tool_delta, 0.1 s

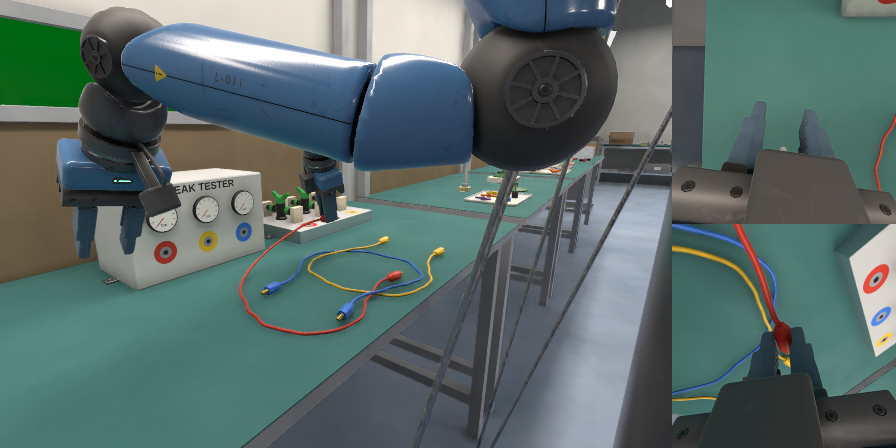R -18 175 783, 10 90 42, -45 -34 82, 15. L -274 124 410, -43 85 31, 73 13 68, 34. Base. Camera 1078, 0 25 97, 100 1 0

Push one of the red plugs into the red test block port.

R493524496496511514485 L500500500 B500500500
